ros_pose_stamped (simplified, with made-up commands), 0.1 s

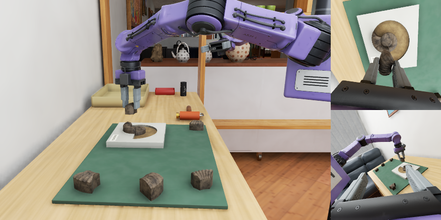R 487 -159 324, 1 100 -7, 98 -2 -18, 94. L 606 319 139, 0 0 -100, -99 -15 0, 35. Camera 25 1075 371, 49 -84 -26, -86 -50 0
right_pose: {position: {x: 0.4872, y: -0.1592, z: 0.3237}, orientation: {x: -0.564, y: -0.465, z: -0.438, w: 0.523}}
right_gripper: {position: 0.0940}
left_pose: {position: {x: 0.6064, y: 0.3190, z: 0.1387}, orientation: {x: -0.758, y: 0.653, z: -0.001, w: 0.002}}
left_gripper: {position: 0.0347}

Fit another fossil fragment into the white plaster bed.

right_pose: {position: {x: 0.4868, y: -0.1594, z: 0.3238}, orientation: {x: -0.564, y: -0.465, z: -0.438, w: 0.523}}
left_pose: {position: {x: 0.6211, y: 0.2881, z: 0.1385}, orientation: {x: -0.591, y: 0.806, z: -0.002, w: 0.001}}
left_gripper: {position: 0.0000}
